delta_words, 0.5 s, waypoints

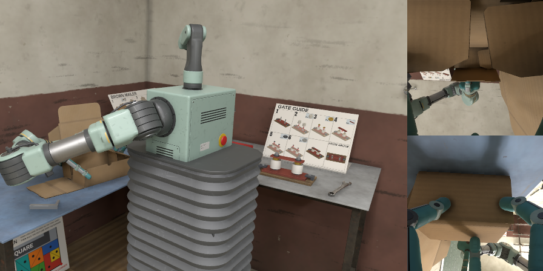R -320 514 1561, -48 68 -55, 48 -32 -82, 79, tips 0 -48 147, 42 23 146, -41 23 147. L -454 494 1431, 58 42 70, -80 46 39, 142, tips 0 109 127, 96 -55 129, -96 -55 128. Base. Camera 590, 1 25 97, 100 -6 0

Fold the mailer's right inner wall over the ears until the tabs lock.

R left 2 down 4 near 2 tipaway 6 cw 1 tipright 5 close 1t500500500i498501500m501500500 L right 2 away 2 tipaway 0t500502497i508494485m501500501 B501500500
